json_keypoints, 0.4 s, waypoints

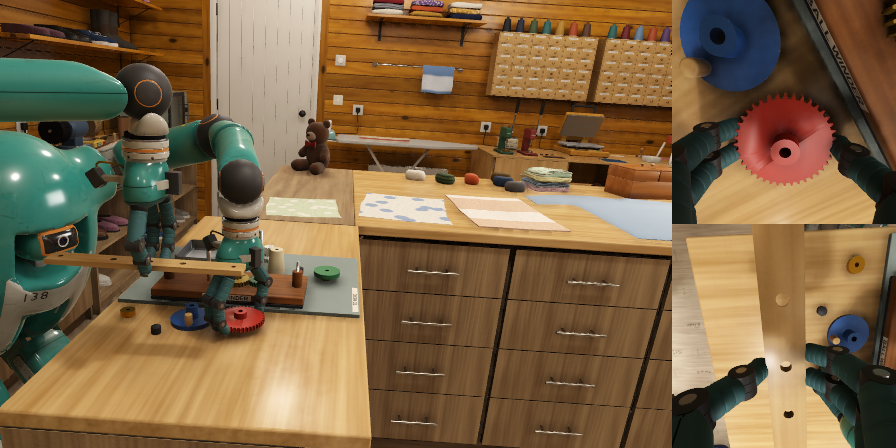R 528 -148 1035, 0 0 -100, -34 94 0, 25, tips 0 -20 145, 12 22 146, -12 22 146. L 593 -13 902, 0 0 -100, 27 96 0, 70, tips 0 45 146, 12 -42 147, -12 -42 147. Base. Camera 998 -664 1298, -33 90 -28, 93 36 6
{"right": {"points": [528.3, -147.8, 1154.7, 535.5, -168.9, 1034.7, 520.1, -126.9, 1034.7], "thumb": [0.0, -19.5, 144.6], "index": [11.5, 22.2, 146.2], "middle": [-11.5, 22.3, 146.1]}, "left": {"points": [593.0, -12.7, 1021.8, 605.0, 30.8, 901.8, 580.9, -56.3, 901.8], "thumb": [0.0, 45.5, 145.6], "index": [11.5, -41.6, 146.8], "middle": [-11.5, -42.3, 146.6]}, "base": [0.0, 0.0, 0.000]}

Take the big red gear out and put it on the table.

{"right": {"points": [528.5, -147.8, 1154.8, 533.0, -161.8, 1034.8, 522.7, -134.0, 1034.8], "thumb": [0.0, 21.5, 118.6], "index": [11.5, -15.8, 126.2], "middle": [-11.5, -15.7, 126.1]}, "left": {"points": [592.8, -11.8, 1023.5, 605.6, 34.8, 903.5, 579.7, -58.5, 903.5], "thumb": [0.0, 49.5, 145.5], "index": [11.5, -45.4, 146.8], "middle": [-11.5, -46.1, 146.6]}, "base": [0.1, -0.2, 0.000]}
